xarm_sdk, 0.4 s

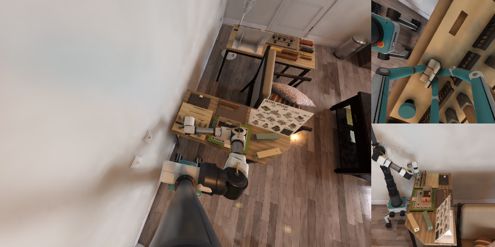R 408 50 17, 5 -1 -100, 99 -14 5, 18, tips 0 -22 199, 7 9 196, -8 9 196. Base. Camera 31 6 1213, 35 7 -93, 20 -98 0
arm.set_servo_cartesian([408.5, 50.4, 17.2, 176.9, -0.1, 82.0])
arm.set_gripper_position(87)
arm.move_thumb(0.0, -22.3, 198.6)
arm.move_index(6.9, 9.3, 195.9)
arm.move_middle(-7.9, 9.4, 195.5)
base.move(0.0, 0.0, 0.0)

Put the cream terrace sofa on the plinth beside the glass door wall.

arm.set_servo_cartesian([408.7, 50.5, 49.6, 176.9, -0.1, 82.0])
arm.set_gripper_position(18)
arm.move_thumb(0.0, -11.3, 196.6)
arm.move_index(10.3, 0.4, 196.6)
arm.move_middle(-12.2, 1.5, 196.8)
base.move(0.0, -0.1, 0.0)
